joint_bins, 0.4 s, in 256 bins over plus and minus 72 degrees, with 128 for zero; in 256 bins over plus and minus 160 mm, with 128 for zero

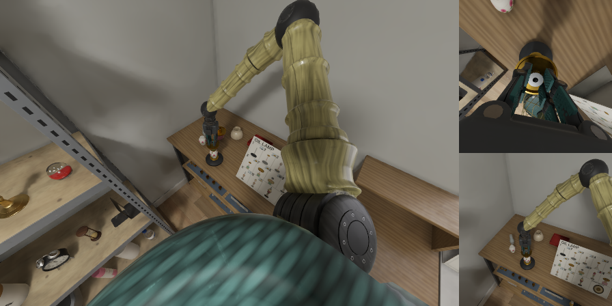R joints 123 40 18 103 -66 -40 -95, 712 -390 188, 0 1 -100, -78 -63 -1, 24. Torso joints 794. Base. Head -39 50. Camera 111 -48 878, 50 -40 -76, -62 -78 0

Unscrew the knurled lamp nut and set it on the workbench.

129 126 127 128 129 129 141 83 129 128 128 128 128 128
